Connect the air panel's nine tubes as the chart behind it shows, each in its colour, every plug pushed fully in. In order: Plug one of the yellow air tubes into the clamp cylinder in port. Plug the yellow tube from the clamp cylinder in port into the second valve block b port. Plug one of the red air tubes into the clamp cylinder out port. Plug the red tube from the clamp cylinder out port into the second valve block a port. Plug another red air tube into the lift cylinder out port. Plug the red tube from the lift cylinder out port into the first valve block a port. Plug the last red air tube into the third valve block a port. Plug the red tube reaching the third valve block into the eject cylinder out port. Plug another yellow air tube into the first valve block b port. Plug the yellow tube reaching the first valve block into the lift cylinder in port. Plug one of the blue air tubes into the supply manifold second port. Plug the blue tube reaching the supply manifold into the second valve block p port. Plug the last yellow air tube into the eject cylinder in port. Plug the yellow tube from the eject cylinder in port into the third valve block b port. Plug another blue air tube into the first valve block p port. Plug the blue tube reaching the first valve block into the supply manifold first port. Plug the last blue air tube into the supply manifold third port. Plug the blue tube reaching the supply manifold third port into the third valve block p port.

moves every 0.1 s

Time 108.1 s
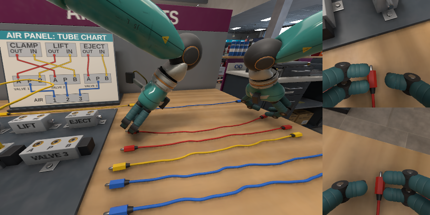C526 R595546340555580524550492414017t500481628i512515630m488515629e608463279 L480545320440580503516509598017t500519628i512484629m488484630e452465294 E500526

R502501498496500499500 L499501497496500499500
R502501498497500500500i500502501m500502501 L499501497497500499500
R502501498497500500500m500501501 L499500498498500500500
L499500499
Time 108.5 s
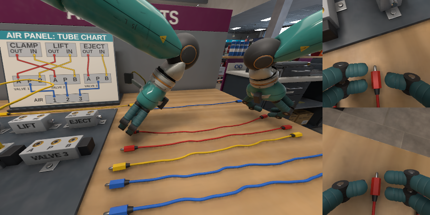C526 R596546340556581520550487415020t500481629i512518630m488518630e608463279 L479545319441581499516513598020t500519629i512482630m488482631e451466294 E500526

L500500500499500500500
L500500500
hold
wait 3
L499500499
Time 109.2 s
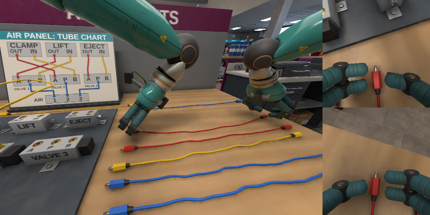C526 R596546340556581520550486415020t500481629i512518631m488518631e608463279 L479545319441581498516514598020t500519629i512482630m488482631e451466294 E500526

hold
hold
hold
R499501500500494500500 L501501500500506500500
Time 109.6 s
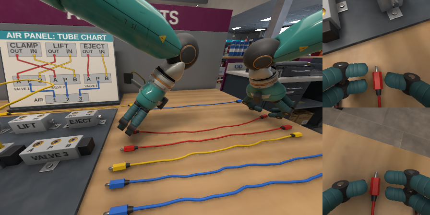C526 R596546340555581521551486415020t500481629i512518631m488518631e608463279 L479545318441581499517514597020t500519629i512482630m488482631e451466294 E500526

R498503500500488499500 L502503500500513500500
R498504499500487499500 L503503500500514500500
R499504500499489500500e504496496 L502504500500512500500
R499505500 L501506500500507500500
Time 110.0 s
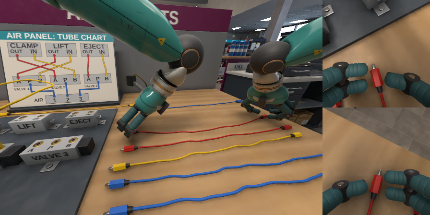C526 R595548340552580529565485426020t500481629i512518631m488518631e610462277 L480547319441580510536514592020t500519629i512482630m488482631e450465294 E500526

R500506500500498500500 L500508501500503500500
R500509500 L500509500
R500507501 L500506500
L500504500
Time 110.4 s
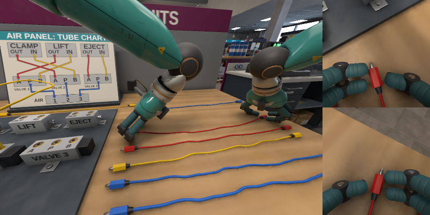C526 R595550340552580530566485426020t500481629i512518631m488518630e610463278 L480550319441580511537514592020t500519629i512482630m488482630e451467294 E500526

hold
hold
R499502500t500505500i500496500m500496501 L501501500t500496500i500504500m500504501
R499501500i500495500 L502500500t500495500i500505500
Rt500505500i500495500 Li500505500m500504501
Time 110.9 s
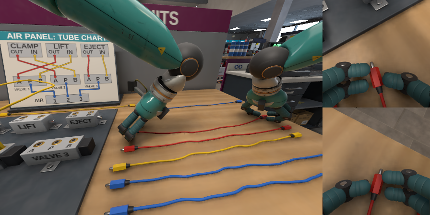C526 R595550340552580530566485426015t500484629i512515631m488517630e610463278 L480550319442580511537514592015t500516629i512485631m488483630e451467294 E500526

R499502500t500503500i500495500m500495500 Lt500497500i500505500m500505500
Rt500503500i500495500m500495500 Lt500497500i500505500m500505500
R499503501t500503500i500495500m500495500 L501502501t500497500i500505500m500505500
Rt500503500i500495500m500495500 Lt500497500i500505500m500505500
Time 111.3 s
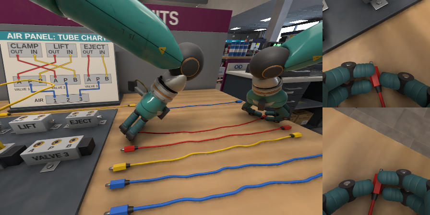C526 R595550340552580530566485426006t500488630i512509631m488514630e610463278 L480550319442580511537514592006t500512630i512491631m488488630e451467294 E500526

R499502501t500503500i500495500 L500501501t500496500i500505500
Rt500501500m500496501 Lt500498498i500501499m500502499
R499501501t500502498i500499499m500498499 L500500501t500492493i500505496m500507496
R499498501t500509493i500495495m500493496 L500498501t500486489i500509493m500512493
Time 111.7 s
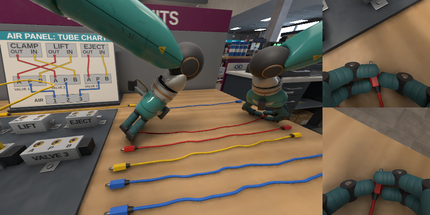C526 R595550340551580530566485426002t500489629i512505630m488513630e610463278 L480549319442581511537514592001t500510628i512496628m488487630e451467294 E500526

R499495501t500514489i500490492m500488493 L500496501t500485489i500510494m500514492
R499489500499500503500i500491494m500487492 L500492501t500488492i500504499m500514493
R498484498496500507500t500509494i500496499m500488494 L500489500500500498500t500493496i500501501m500512495
R496480497492500513500t500506497i500499501m500490496 L502487500499500494500t500495497i500499501m500510496
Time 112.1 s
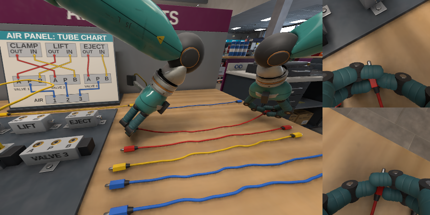C526 R594545339545585526567487427000t500492628i512500627m488514630e612460276 L481546319444582511537513592000t500509629i512500627m488487631e450464294 E500526

R494479498488499518500t500505497m500491496 L503486500497500490500
R492478498486499521500t500506497m500490496 L505485500496501486500
R488477498487500523500t500508495i500498498m500489494 L506484500496501482500t500493495i500501499m500511494
R480477500492505522500t500510493i500496497m500488493 L506483500496501481500t500491494i500503498m500512493
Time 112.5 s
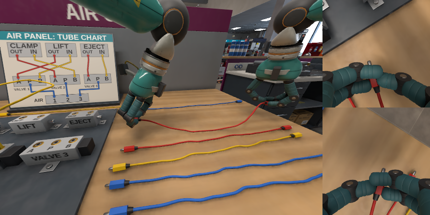C526 R589535338516598509570496428000t500491629i512500627m488513631e616456271 L483539319464593507541509591000t500509629i512499627m488487631e439459294 E500526

R471478503496510519500t500508495i500497498m500489494 L505483501495501480500t500490493i500504498m500514492
R463479506501515516500t500507496i500499499m500490495 L503482503495501480500t500493496i500501500m500511494
R457479508504519514500i500499500e494493504 L498481505496501481500t500495497i500499501m500510495
R454479508505521514500t500507497e493492505 L491479509498501483500i500499500
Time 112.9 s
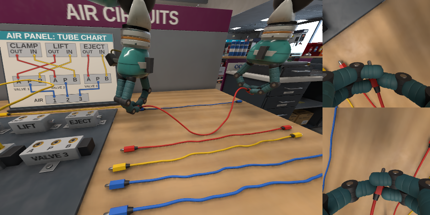C526 R571525341494599510549512414000t500491629i512500628m488513631e615453272 L484531320492600501544503590000t500510629i512500627m488488631e424457291 E500526

R454480508505521513500e493493505 L485477514498500483500
R454480508506521513500t500508495i500497498m500488494 L481476517498500483500t500493495i500501499m500511493
R454479508506521514500t500510493i500496497m500487492 L479475519499500483500t500491494i500502499m500513493
R454479508506521514500i500495497m500486492 L478475519500500483500i500503498m500513492
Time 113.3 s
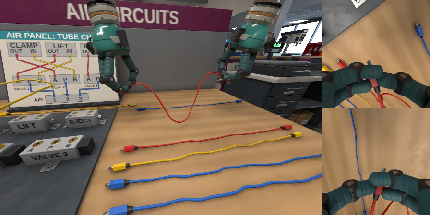C526 R551515344480595523516526405000t500492630i512500628m488513631e612450274 L477520328517598499544493590000t500509629i512500627m488488631e408456285 E500526

R454480508505521513500t500507496i500498499m500489494 L478476518500500484500i500503499m500513493
R454479508505521514500t500506496 L478476518499500484500t500493496i500501500m500511494
R454479508506521514500t500507496 L478476518499501484500
R454480508506521514500t500509494i500497497m500487492 L478476519499501483500t500493497
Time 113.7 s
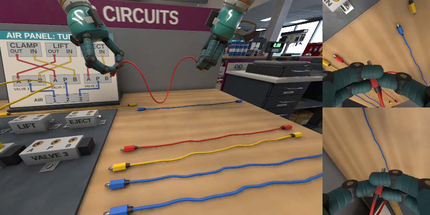C526 R533507347472589536484533407000t500491630i512500628m488513631e606448278 L469510335538593498542485589000t500510629i512500627m488488631e397458279 E500526

R453479508506521514500t500510493i500495497m500486492e478489511 L479476519499500483500
R453479508505522514500 L479476518500500484500
R454480507505521513500t500511493m500485491 L479476518500500484500t500493495m500512493
R455481507506521513500 L479477518499500484500t500491494i500503498m500513492
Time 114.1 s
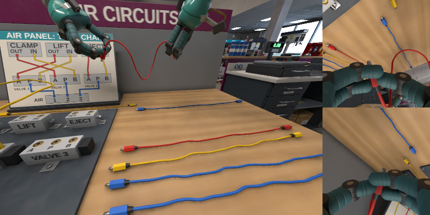C526 R510497352469578554446532422000t500491630i512500628m488513631e595444283 L459498344562578497536475590000t500509630i512500628m488488631e393461277 E500526

R457481507506520513500 L481478517499500485500t500489493i500504498m500515492
R466484506504516511500 L485483513499500488500t500493495i500501499m500512493
R477489504503511507500 L490489509500500492500t500494496m500511494
R489495502502506504500 L496494505500500496500
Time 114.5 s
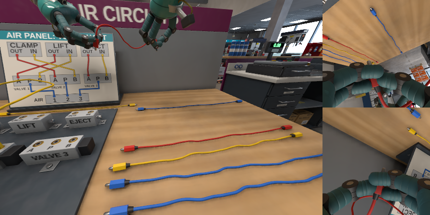C526 R497491354472571564428528437000t500492630i512500628m488513631e583443288 L454491349573568496532470590000t500509630i512500628m488488631e395463278 E500526

R497499500 L499498501
hold
hold
R500500500
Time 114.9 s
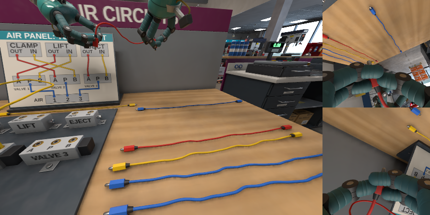C526 R496491354472570565426527438000t500492630i512500628m488513631e582443288 L453491349574567496532470590000t500509630i512500628m488488631e395463278 E500526

hold
hold
B500500501
B499502508
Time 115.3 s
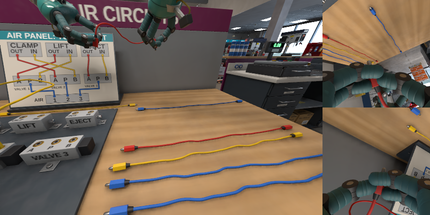C526 R496491354472570565426527438000t500492630i512500628m488513631e583443288 L453491349574567496532470590000t500509630i512500628m488488631e395463279 E500526

B498506521
B496511536
B494515549
B493518559
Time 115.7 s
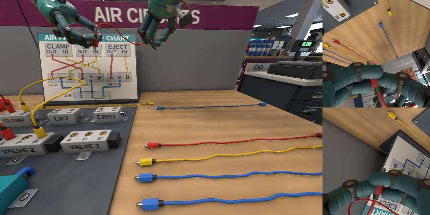C526 R496491354471571565426527438000t500492630i512500628m488513631e585443286 L453491349574567496532470590000t500509630i512500628m488488631e398463281 E500526

B492519566
L500500500 B492520570
B491521571
B492520569
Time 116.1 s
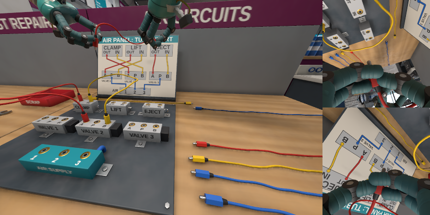C526 R496491354472571565426527438000t500492630i512500628m488513631e586443286 L453491349574567496532470590000t500509630i512500628m488488631e399463282 E500526

B493518562
B494515552
B495512540
Rt500510494m500484490 B497508527
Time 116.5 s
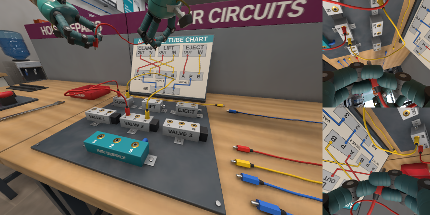C526 R496491354472571565426527438000t500492630i512500628m488513631e584443287 L453491349574567496532470590000t500509630i512500628m488488631e397463280 E500526

B499503513
hold
hold
hold
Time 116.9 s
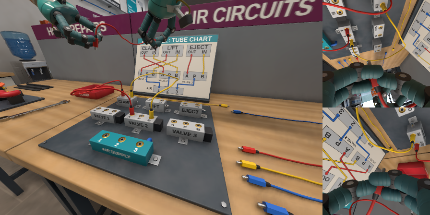C526 R496491354472570565426527438000t500491630i512499628m488513631e582443288 L453491349574567496532470590000t500509630i512500628m488488631e395463278 E500526

hold
hold
Lt500494497m500512493
hold
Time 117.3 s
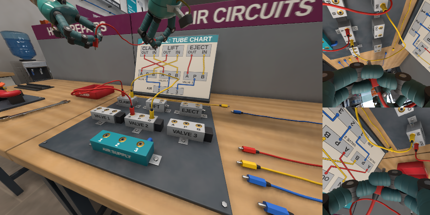C526 R496491354472570565426527438000t500491630i512499628m488513631e582443288 L453491349574567496532470590000t500509630i512500628m488488631e395463279 E500526

hold
Lt500492495i500502499m500513492
Lt500491494
Lt500490493i500504497m500515490
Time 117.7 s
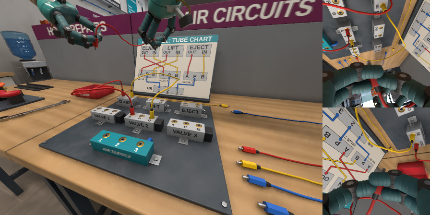C526 R496491354472570565426527438000t500492630i512499628m488513631e582443288 L453491349574567496532470590000t500509630i512500628m488488631e395463279 E500526

Lt500493496i500501499m500513492
R499506500 L502506501t500494497m500512493
R498515501t500509495 L506514502
R496528503t500506498i500498499m500487492 L510523503t500493496
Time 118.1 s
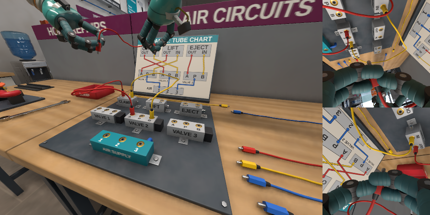C526 R496495354472570565426527438000t500492630i512499628m488513631e582445289 L455495350574567496532470590000t500510630i512500628m488488631e396464279 E500526

R495536504 L511528503t500491494i500502498m500514491
R494542504500500499500t500506497i500498498m500487491e491522507 L509523502t500490493i500504497m500515490
R493543504t500508495i500496497m500486490e489522506 L506513501t500490494i500503498m500514491
R493542503t500510494i500495496m500484489e490524505 L502505501t500494497i500500499m500512493
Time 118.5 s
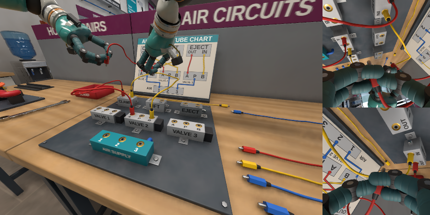C526 R493514356472571565426528438000t500491630i512500628m488513631e578455291 L459503350574567496532470590000t500509630i512500627m488488631e397469280 E500526

R494542502e491526504
R496538502e492524503
R498531501e494519502 Lt500492495i500502499m500513492
R499521500 Lt500491494i500503498m500514491
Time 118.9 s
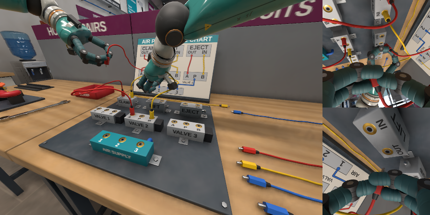C526 R491529356472571565426527438000t500491630i512499628m488513631e575465293 L459504350574567496532470590000t500509630i512500627m488488631e397469280 E500526

R500514500 Lt500490494i500504498m500515491
R500507500 Lt500492495i500502499m500513492
Lt500494497i500501500m500512493
R500500500
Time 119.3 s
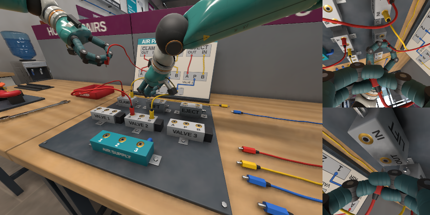C526 R491532356472571565426527438000t500491630i512499628m488513631e574467293 L458504350574567496532470590000t500510630i512500628m488488631e397469280 E500526

hold
Lt500492495i500502499m500513492
R500503501501500499500 Lt500489493i500503497m500515490
R499507501 Lt500490494m500514491
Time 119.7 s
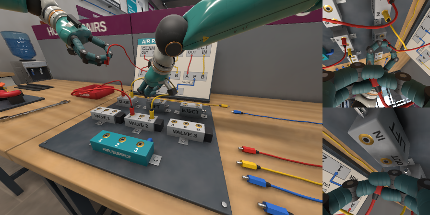C526 R491532357472571565427528438000t500491630i512499628m488513631e574468293 L458504350574567496532470590000t500509630i512501627m488488631e397469280 E500526

R499509500500500499500 Lt500494497i500500499m500512493
R500507500
R501505500
R501505499t500510495 Lt500492495i500502499m500513492
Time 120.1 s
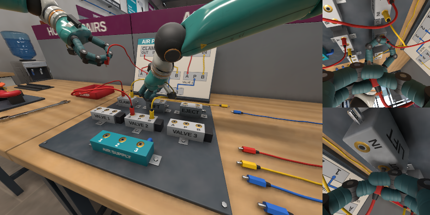C526 R491535357473571565427529438000t500491630i512499628m488513631e573470293 L458504350574567496532470590000t500510630i512500627m488488631e397469280 E500526

R501505497t500509495i500496497 Lt500491494i500503498m500514491
R502504495t500511494i500494496m500483489 Lt500490493m500515490
R503504494t500513492i500493495m500482488 Lt500492495i500501499m500513492
R503505494t500515491i500492494m500481487 Lt500494497m500512493
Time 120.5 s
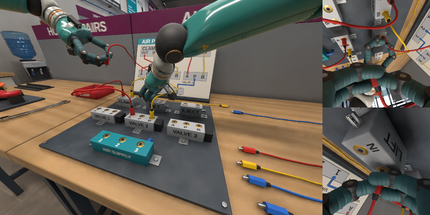C526 R491535355473570566427529438000t500491631i512499629m488512631e574470293 L458504350574567496532470590000t500509630i512500627m488488631e397469280 E500526

R503506494499500499500t500516490i500492493m500481486
R503507494497500498500
R503508495493500497500
R502509496490500496500e491492502
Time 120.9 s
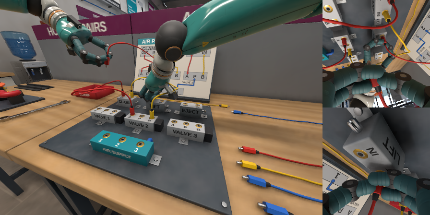C526 R492536355474574562427527437000t500491631i512499629m488513630e574469293 L459504350574567496532470590000t500510630i512500627m488488631e397469280 E500526

R502511497489500495500e489492502
R501513496489500495500
R501512496491500496500
hold
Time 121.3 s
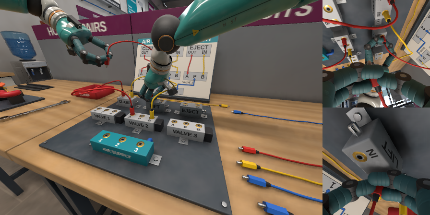C526 R492537355478582553429523434000t500491631i512498629m488513630e570466294 L459504350574567496532470590000t500510630i512500627m488488631e397469280 E500526

hold
hold
hold
hold
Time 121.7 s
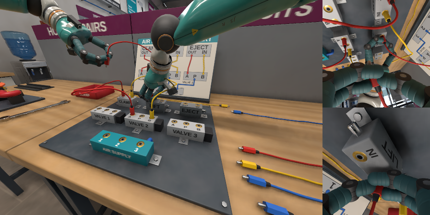C526 R492537355478582553429523434000t500491631i512498629m488513630e570466294 L458504350574567496532470590000t500510630i512500627m488488631e397469280 E500526

hold
R501506496t500509494i500495496m500489494
R501504497t500501500i500499500m500498500
R501503498t500499500i500502500m500501500
R501501500t500498500i500503500m500503500
R500499501t500496500i500505500m500504500
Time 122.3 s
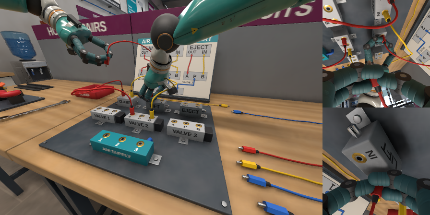C526 R492537354479583552429523434001t500489631i512499628m488514631e569466294 L458503350574567496532470590000t500510630i512500627m488488631e397469280 E500526

R499497501t500493500i500512501m500507500
R499496501t500493499i500518501m500508500
R500494500501500501500i500514502m500504500
R502489497i500508501m500499500 L500501499
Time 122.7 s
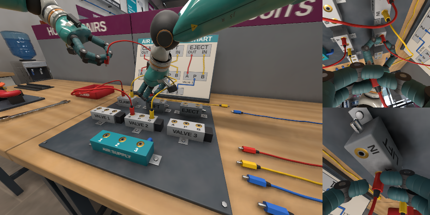C526 R492535354478583552429523434019t500482630i512515630m488522631e570465294 L458503350574567496532470590000t500510630i512500627m488488631e397469280 E500526

R503482494501500500500m500496500 L498502497500497500500
R504475490 L493502493500491501500
R504470487e511478497 L488503489500484501500
R505463486e512473495 L484504484500478501500
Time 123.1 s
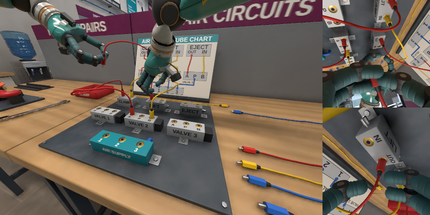C526 R493527351478582553429524434020t500481630i512517630m488518631e574458293 L456504348573568503524470592000t500510630i512500627m488488631e389468273 E500526

R504459486500499500500e512473494 L482505480499475502500t500493496m500513492
R499462482501496501500 L482505480499475502500t500491494i500502498m500514491
R493471477501492502500 L485510482499476502500t500490493i500504497m500515490
R483482472503486503500 L491520488499482501500
